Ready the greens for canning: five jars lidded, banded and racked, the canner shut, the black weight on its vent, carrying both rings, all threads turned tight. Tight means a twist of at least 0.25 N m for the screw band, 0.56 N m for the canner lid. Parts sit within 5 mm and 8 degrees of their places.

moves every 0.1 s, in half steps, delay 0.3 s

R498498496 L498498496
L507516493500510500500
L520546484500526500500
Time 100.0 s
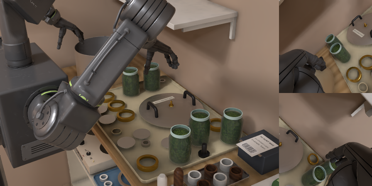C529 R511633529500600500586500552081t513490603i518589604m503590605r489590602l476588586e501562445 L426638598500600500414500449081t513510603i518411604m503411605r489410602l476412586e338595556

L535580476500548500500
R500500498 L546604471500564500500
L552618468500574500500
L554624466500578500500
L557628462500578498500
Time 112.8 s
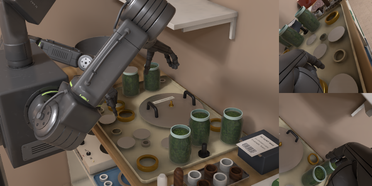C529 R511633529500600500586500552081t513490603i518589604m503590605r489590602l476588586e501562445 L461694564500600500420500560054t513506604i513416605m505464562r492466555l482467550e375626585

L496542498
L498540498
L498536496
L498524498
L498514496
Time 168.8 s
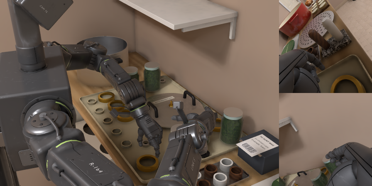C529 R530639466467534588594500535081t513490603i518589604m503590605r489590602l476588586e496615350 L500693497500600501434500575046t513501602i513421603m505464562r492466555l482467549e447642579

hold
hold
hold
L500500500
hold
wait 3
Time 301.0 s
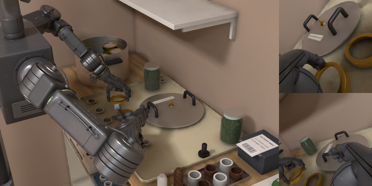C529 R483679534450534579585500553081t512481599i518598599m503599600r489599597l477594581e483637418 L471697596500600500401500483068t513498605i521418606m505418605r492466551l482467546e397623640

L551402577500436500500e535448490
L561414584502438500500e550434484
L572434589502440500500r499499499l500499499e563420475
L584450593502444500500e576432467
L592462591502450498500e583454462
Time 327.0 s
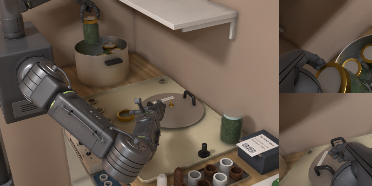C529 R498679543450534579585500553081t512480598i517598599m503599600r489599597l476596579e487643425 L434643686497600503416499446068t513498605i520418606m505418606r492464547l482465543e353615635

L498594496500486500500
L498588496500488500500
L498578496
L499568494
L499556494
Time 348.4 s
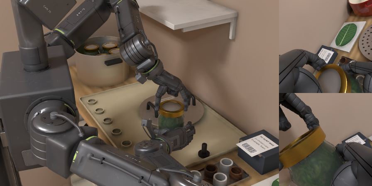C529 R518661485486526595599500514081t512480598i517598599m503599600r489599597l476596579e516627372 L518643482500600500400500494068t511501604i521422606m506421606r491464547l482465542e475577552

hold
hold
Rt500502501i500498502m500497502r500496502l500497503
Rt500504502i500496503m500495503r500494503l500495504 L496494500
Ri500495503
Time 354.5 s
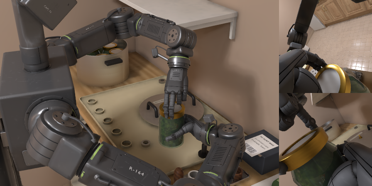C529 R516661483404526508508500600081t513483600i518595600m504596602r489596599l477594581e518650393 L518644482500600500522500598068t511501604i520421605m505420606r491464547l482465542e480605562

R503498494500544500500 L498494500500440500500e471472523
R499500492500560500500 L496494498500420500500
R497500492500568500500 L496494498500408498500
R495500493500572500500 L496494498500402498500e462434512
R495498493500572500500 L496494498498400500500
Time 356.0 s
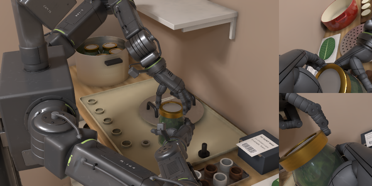C529 R518660484466524591594499535081t513483600i518595600m504596602r489596599l477594581e514624368 L518644482499600500403499524068t512501605i520421605m505421606r491464547l482465542e472579558

R495504511
hold
R497498508
hold
hold
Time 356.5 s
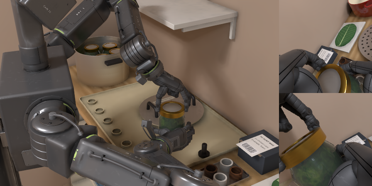C529 R518662485487526596599500514081t513483600i518595600m504596602r489596599l477594581e517625374 L519644482500600500400500494068t512501605i520421605m505421606r491464547l482465542e475576551

hold
hold
hold
Rt500506503i500497502m500494503r500494503l500495504
hold
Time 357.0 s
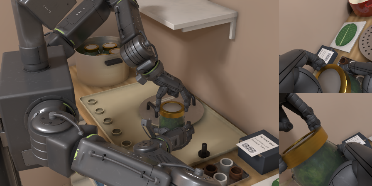C529 R518661485487526596599500514081t513483600i518595600m504596602r489596599l477594581e517625374 L518643482500600500400500494068t512501605i520421605m505421606r491464547l482465542e475576551

Ri500497502m500494502r500494502
Rt500499499i500496502m500494501r500494501l500495503
Ri500501500l500495503
Rm500495500r500495500
Rm500495500r500495500l500499501
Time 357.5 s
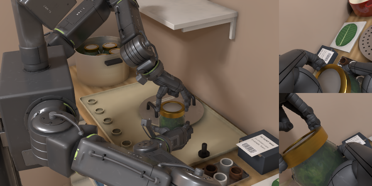C529 R518661485487526596599500514081t513487602i518592602m504589605r489589602l477588585e517625374 L519643482500600500400500494068t512501605i520421605m505421606r491464547l482465542e475576551

Rm499495500r500495500l500497501
Rm499494500r500495500l500496502
Rm500495500r500495500l500495502
Rm500495500r500495500l500501500
Rt500505501i500495502m500499500r501500500l500501500
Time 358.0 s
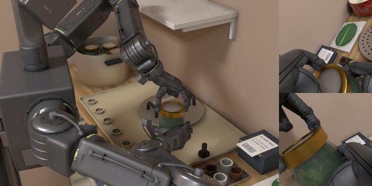C529 R518661485487526596599500514081t513486601i518594602m503581605r489581602l477582589e517625374 L518644482500600500400500494068t512501605i520421605m505421606r491464547l482465542e475576551

Rt500517504i500489503m500497500r500502500
Rt500527504i500484504m500494500r500501500l500499500
R496498502500492500500t500526503i500486503m500490500r500495500l500499500 L496494500500512500500
R498498502500476500500t501521502i500488503m500485499r500491501l500501500 L496494500500534500500e487510527
R498498502502456500500t501522502i500488503l500498501 L496496500500560500500
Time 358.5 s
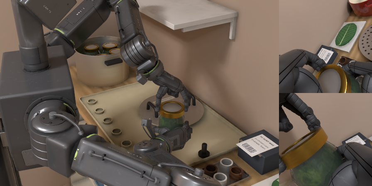C529 R518661485487526596599500514075t512495603i518585605m503580605r489581602l477581589e517625374 L518643482500600500400500494068t512501605i520421605m505421606r491464547l482465542e475576551

R498496502502440500500r500491500 L496496500498582500500
R496498502500434500500i500489503r501494500l500501500 L496496502498590498500t501462496i499522500m501519497e473542557
R496500502496442500500m501488499l500499500 L498496502498580498500
R498504498494452497500 L498498500498566498500
R500506496494462497500 L498498500498556498500i498519499m501517498
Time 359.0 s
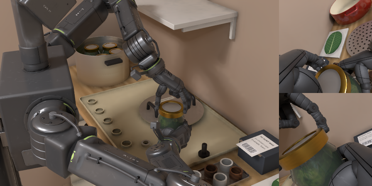C529 R517661486459523588591499542076t512494603i517585605m503578606r489579602l477579590e514626368 L518643482499600500406499533068t512502604i519422606m504422606r491464547l482465542e471580559

R501504494496464498500 L498498498498554498500
R500502496498452498500 L498498498498568498500
R498500498500438500500 L498496500500586500500
R498498500502426500500 L498496502500602500500
R498496502502422500500 L500494502498608500500e534572498
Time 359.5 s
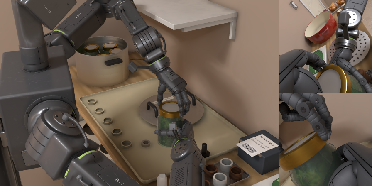C529 R517662485434527571573500568078t513493603i518588604m504577606r490578602l477578590e506646367 L518644482500600500429500570068t512502604i520423606m505422606r491464547l482465542e469587566

R498496502502422500500 L498494502498606500500
R496494502502426498500t498525503i500484504m499489499r499495500 L496494500498600500500i498522500m500520497
R494496499500438498500e544486590 L494494499500586500500
R494496497500450498500 L494494499500568500500
L494494499502544500500
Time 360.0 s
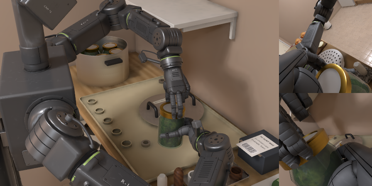C529 R516662484408526529530500595078t513493603i518588604m504577606r490578602l477578590e512653384 L519644482500600499491501600068t513501605i520421606m505421606r491464547l482465542e475601566

L496494500
R494498499498494498500 Lt498463495i498524499
hold
hold
Lt495463495
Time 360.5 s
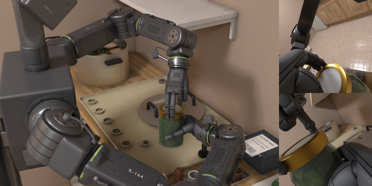C529 R516661483404526509509499600079t512491603i518588605m503577606r489578602l477578590e517651393 L518644482500600498521502598067t516500605i519420606m505420606r491464547l482465542e479605562

R494500499500494500500t502527503i500486503m500490499 L496496502504508500500
R494500497500486500500 L496496500504520498500e514498484
R494500497498482500500 L496496500504524498500t494463495m502520497
L496496500502520498500
Lt490464495
hold
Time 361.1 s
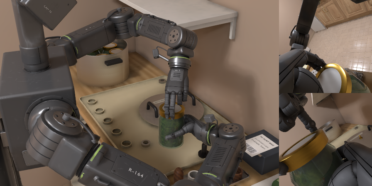C529 R516661483404526506506499600079t513492603i518588605m503577606r489578602l477578590e517651395 L518644482500600499526501597067t518500605i518420605m504421606r491464547l482465542e480605561

R492498499 Lt488464495i500525499
R492498499500496498500t499525503i501489503m500489499r500494500 L498494502
Lt487464494i500524499
hold
hold
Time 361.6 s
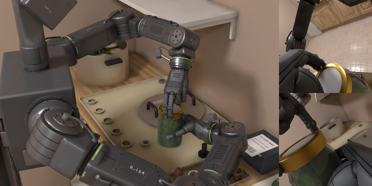C529 R516661483403526502502499600077t514492604i517586605m503578606r489578602l477578590e518651396 L518644482500600498531502595067t518500605i519420605m505421606r491464547l482465542e481606561

Rt498524503m500488499e508484503
Re514472502 Lt487463494m502520497
Rt498517503i501492502m500491500r500495500e516466500
R492500497498500498500t500505501i500498501m500497500r500499500
R492500497498504498500t501500500i500501500m500501500r500501500l500501500
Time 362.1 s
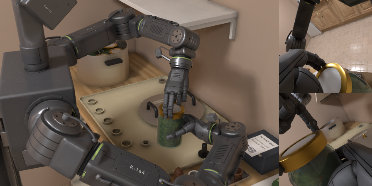C529 R516661483403526502502499600077t513492604i517586605m503578606r489578602l477578590e518649396 L518644482500600498531502595067t516500605i520420605m505421606r491464547l482465542e481606561

Rt501500500i500501500m500501500r500501500
R492500497498502500500t501499500i500502499m500501500r500501500l500502500 Lt491464494
Rt500498500i500501499m500501500r500501500l500502499 Lt496464495m500522497
R492500497498502500500t500495499i501506497m500507500r500507500l500506497
Rt500491495i501513492m500517495r500514497l500510494 L498494502504502498500t500465496
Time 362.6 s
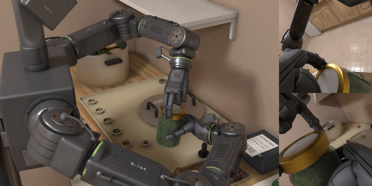C529 R516661483404526504504499600081t514490603i517589604m503582606r489581602l477580590e519647394 L518644482500600498531502595067t506499604i522421605m507419606r491464547l482465542e481606561

R496498498t499489493i502517488m500518493r501519494l499517489 L493494505504500498500t502465496
R515494496500502500500t499493496i502516487m500511495r501512495l499513491 L480496518504492498500t505464497i496522500m498522497
R535488492500508500500t499498498i501505495m500503498r500505497l499509493 L460496535502484498500t509464497e459494543
R546484483500526500500t501502501i500497503m500499500l499503497 L438498561502472500500e427492570
R547482473500546500500t501502501i499492507r500499500 L422498583500460500500t511463497e395492588
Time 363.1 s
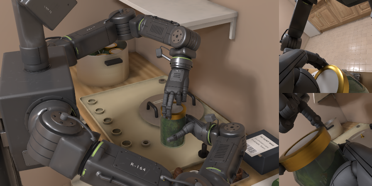C529 R517661482404526505505500600081t513478597i518605594m503600600r490599597l477593582e519646394 L518644483500600499531501595066t502500603i522423606m508420606r491464547l482465542e480606561

R542482465500560500500i499493506e473484404 L409500608500450500500e359502602
R539482460500570500500t499500500e463480391 L401502625500442500500t509462496e325512600
R531484457498574498500e455474386 L399502637500436502500e302522589
R521484456496576498500 L402504645502432502500m499519497e289532568
R511484455495576495500 L410504650502430502500e281540543
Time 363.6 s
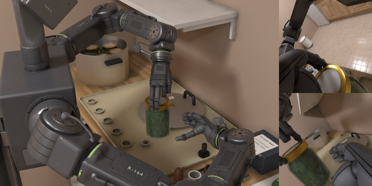C529 R526658478409526533534500594081t513480598i517599599m503599600r490599597l477594581e516644381 L504645500501600499504500600068t510502604i521422606m507421606r491464547l482465542e458606579

R505486456495574495500 L415502653502428502500
R503486458495574495500 L419500656500426502500
R501486462495570495500 L423500654502426502500
R500486468496558496500 L432498645502430502500
R497486475498546496500 L440498634502434502500
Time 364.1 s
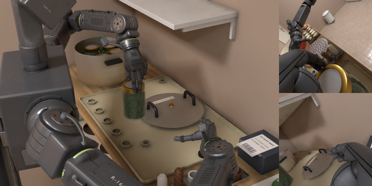C529 R531656471439531573577501564081t512480598i517598599m503599600r490599597l477594581e504636359 L486646531501600499457501590068t513502605i521422606m506421606r491464547l482465542e414614588

R501488478500534498500 L444496632502434502500
R502494480500522498500 L441492642502428502500e396508445
L436488651502422502500e402488442
L433484659502418502500e414474443
L431478661502418502500
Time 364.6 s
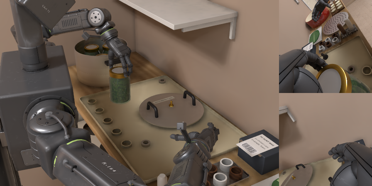C529 R532654467466533588593500536081t512480598i517598599m503599600r490599597l477594581e502616354 L474647560501600499420501560068t513502605i521422606m506421606r491464547l482465542e385621579

L432474663502418500500
L434470663502418500500
L434466663502420500500
R498498498 L435464661502422502500e496484496
L433460659502426502500e504474502
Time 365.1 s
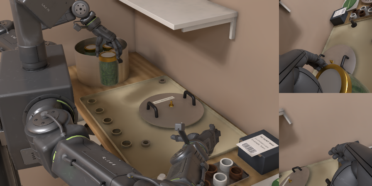C529 R532654466468534588594500534081t512480598i517598599m503599600r490599597l477594581e502614353 L462644592501600499400501508068t513502605i521422606m506421606r491464547l482465542e372617570

L433458657502428502500e517464512
L433458657502430500500
L433464659502430500500
L433472659504432500500
L433482657504434500500
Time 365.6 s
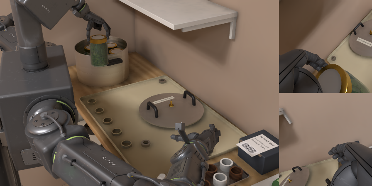C529 R532654467468534588594500534081t512480598i517598599m503599600r490599597l477594581e502614353 L449637625500600499409499458068t513502605i521422606m506421606r491464547l482465542e373611570

L436494647502438500500
L444504628502446500500
L453512605502454502500
L465512576502466502500
L479508544
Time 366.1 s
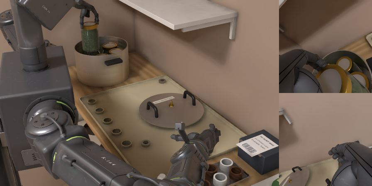C529 R532654467468534588594500534081t512480598i517598599m503599600r490599597l477594581e502615353 L437635656501600499436500423068t513502605i521422606m506421606r491464547l482465542e383609578

L490500517502490500500
hold
hold
hold
hold
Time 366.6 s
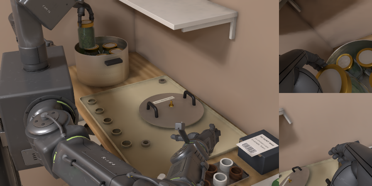C529 R532654467468534588594500534081t512480598i517598599m503599600r490599597l477594581e502615353 L432638666501600499448500414068t513502605i521422606m506421606r491464547l482465542e389610581

hold
hold
R499500492 L499490492
hold
hold
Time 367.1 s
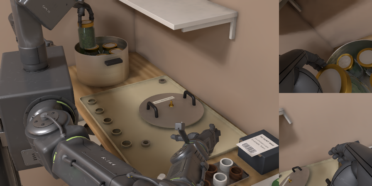C529 R532654467468534588594500534081t512480598i517598599m503599600r490599597l477594581e502615353 L432638667500600499448500414068t513502605i521422606m506421606r491464547l482465542e389610581

hold
hold
hold
hold
L499494494500498500500
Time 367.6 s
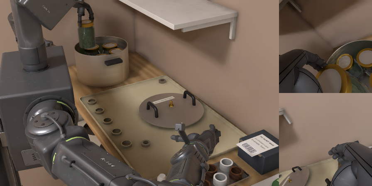C529 R532654466468534588594500534081t512480598i517598599m503599600r490599597l477594581e501615353 L433637666500600500448500414068t513502605i521422606m506421606r491464547l482465542e389609581

L493502491502492502500
L487512488502484502500
L484522486502474502500
L484530486500468500500
L487536488500462500500
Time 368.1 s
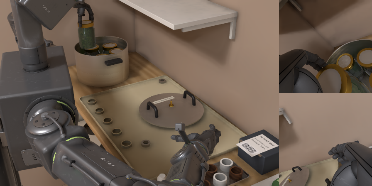C529 R532654466468534588594500534081t512480598i517598599m503599600r490599597l477594581e501615353 L432639666500600500452500413068t513502605i521422606m506421606r491464547l482465542e388609580

L493540493500460498500
L496542496502456500500
L498544496502454500500
L498546496500454500500
L498546496500454500500
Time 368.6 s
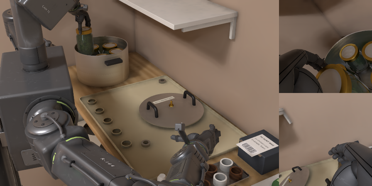C529 R532654466468534588594500534081t512480598i517598599m503599600r490599597l477594581e501615353 L430647665500600500475500403068t513502605i521422606m506421606r491464547l482465542e384608578

L496546496500454500500
L496544496502454500500
L498544496502454500500
L498542496500458500500
L498546496500468500500
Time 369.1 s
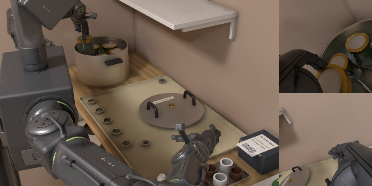C529 R532654466468534588594500534081t512480598i517598599m503599600r490599597l477594581e501615353 L430658665499600500508500400068t513502605i521422606m506421606r491464547l482465542e387608580

L498552496500478500500
L498552496
L498550496
L496540496
L496532496
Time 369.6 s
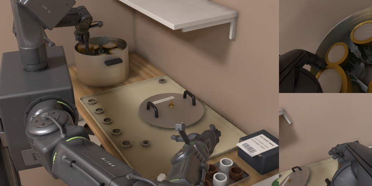C529 R532654466468534588594500534081t512480598i517598599m503599600r490599597l477594581e501615353 L430669665499600500529500404068t514502605i521422606m506421606r491464547l482465542e392610582

L499518494
hold
hold
hold
hold
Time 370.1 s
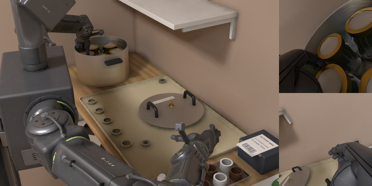C529 R532654466468534588594500534081t512480598i517598599m503599600r490599597l477594581e501615353 L430677665499600500530501404068t514502605i521422606m506421606r491464547l482465542e393611583

L498498496500504498500t500471499i498516500m500514499
L498498496500508498500t500490501i499506501m500505500
Lt500501500i500499500m500499500
L498494496t500501500i500499500m500499500
L498472496498498500500t499502500i500499500m500498500
L501448492498496500500t499502500i500499500m500498500e490500497
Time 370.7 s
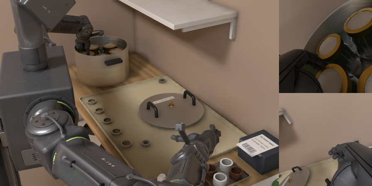C529 R532654466468534588594500534081t512480598i517598599m503599600r490599597l477594581e501615353 L430677665500600501527501404070t515503604i521420606m506420606r491464547l482465542e393610583

L517426472500504500500t499503500i500497500m500497500
L537420446500516500500m500497500r500501501l500500501
L563430411500532500500l501502502
L582446385500546500500i499499500r500501505l500501503
L596466366498554500500t499500500i499499500r500501504l501502504
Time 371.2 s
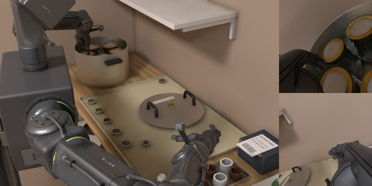C529 R532654466468534588594500534081t512480598i517598599m503599600r490599597l477594581e501615353 L432667661500600500525500403078t513507604i521416606m506416606r491464547l482465543e389609581

L603480359498558500500l500501505e474490483
L606492355498558500500r500502503e485498490
L606500353498558500500m500499499r500501503e494504497
L606508353498558500500r500500502l501500501
L606512355498558500500r500500501l501500501
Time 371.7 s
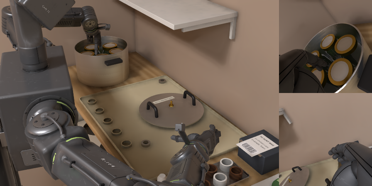C529 R532654466468534588594500534081t512480598i517598599m503599600r490599597l477594581e502615353 L451660637499600501490501400080t513507604i520415606m506415606r491466552l482468548e382606577

L608516356498558500500r500499501
L608520356498556500500
L608524356496556500500
L606526357496556500500r500500501
R498498498 L606528357496558498500
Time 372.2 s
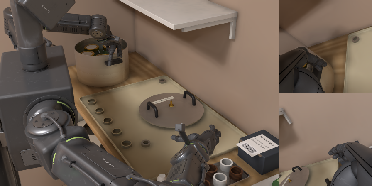C529 R532654466468534588594500534081t512480598i517598599m503599600r490599597l477594581e502615353 L472662608499600501453501412080t513507604i520415606m506414605r491466555l482468550e386607579

L608528358498558498500
L608530358498558500500
L608530358498558500500
L606530357498558500500
L606528357498556498500e636556508
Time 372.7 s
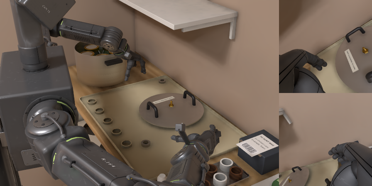C529 R532654466468534588594500534081t512480598i517598599m503599600r490599597l477594581e501615353 L494668580499600501423500437080t513507604i520415606m506414605r491466556l482468550e403615586

L603528359498556498500e639554496
L603528361498554498500
L601528365498552500500
L596526370500548500500
L584524387500540498500
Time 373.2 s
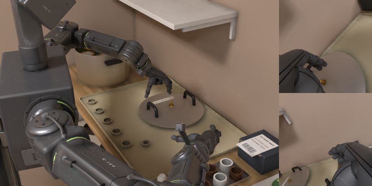C529 R532654466468534588594500534081t512480598i517598599m503599600r490599597l477594581e501615353 L515674552499600500404499471080t513507604i520415606m506414605r491466556l482468550e430626588

L567520407500532498500
L544512439498520498500
hold
hold
hold
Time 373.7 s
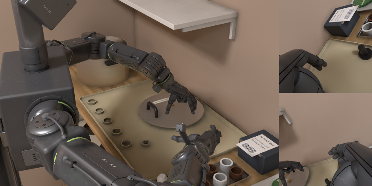C529 R532654465468534588594500534081t512480598i517598599m503599600r490599597l477594581e501615353 L532679530499600501400499497080t513507604i520415606m506414605r491466556l482468550e452634581

hold
hold
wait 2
L496500504
hold
hold
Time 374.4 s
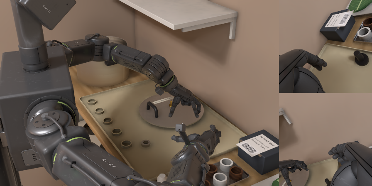C529 R532654465468534588594500534081t512480598i517598599m503599600r490599597l477594581e501615353 L533679529500600500400500499080t513507604i520415606m506414605r491466556l482468550e453635580

hold
L498500500
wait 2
B500502501
B499509503
B497519506
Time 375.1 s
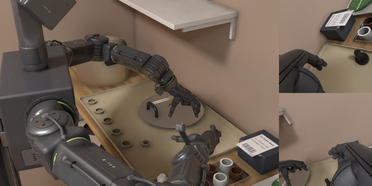C529 R532654465468534588594500534081t512480598i517598599m503599600r490599597l477594581e501615353 L532679529500600500400500499080t513507604i520415606m506414605r491466556l482468550e453635581

B495530509
B493540513
B491548516
B490555519
B489561520
